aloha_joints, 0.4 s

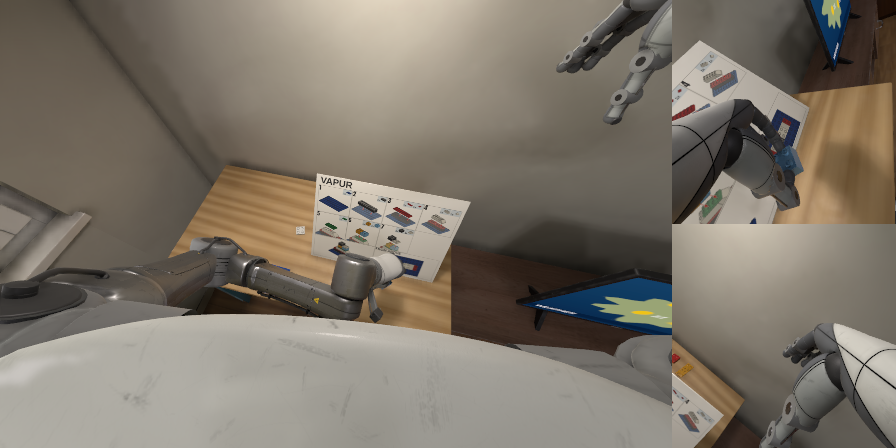R joints 50 80 -6 142 85 -104 66, 510 -321 574, -1 -1 -100, 100 0 -1, 104, tips 9 -10 133, 25 112 135, 7 113 135, -11 113 131. L joints 31 19 -90 124 0 -77 52, 330 -115 114, 0 -1 -100, -58 81 0, 14, tips 16 -29 122, 19 -70 123, 7 -48 68, -11 -47 60. Torso joints 803. Base. Head 6 60. Camera 150 4 765, 48 5 -88, 10 -100 0
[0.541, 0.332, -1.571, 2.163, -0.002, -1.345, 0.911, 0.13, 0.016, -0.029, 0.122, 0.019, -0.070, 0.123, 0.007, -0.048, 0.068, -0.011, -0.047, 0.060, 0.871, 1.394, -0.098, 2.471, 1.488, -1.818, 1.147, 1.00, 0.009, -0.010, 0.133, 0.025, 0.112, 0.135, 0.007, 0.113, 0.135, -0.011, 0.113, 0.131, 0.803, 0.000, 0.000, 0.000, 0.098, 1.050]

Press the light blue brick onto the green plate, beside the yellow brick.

[0.445, 0.534, -1.472, 2.272, -0.072, -1.361, 0.984, 0.00, 0.019, -0.058, 0.110, 0.023, -0.043, 0.109, 0.007, -0.048, 0.068, -0.011, -0.047, 0.060, 0.872, 1.395, -0.098, 2.471, 1.488, -1.818, 1.147, 1.00, 0.009, -0.010, 0.133, 0.025, 0.112, 0.135, 0.007, 0.113, 0.135, -0.011, 0.113, 0.131, 0.803, 0.000, 0.000, 0.000, 0.098, 1.049]
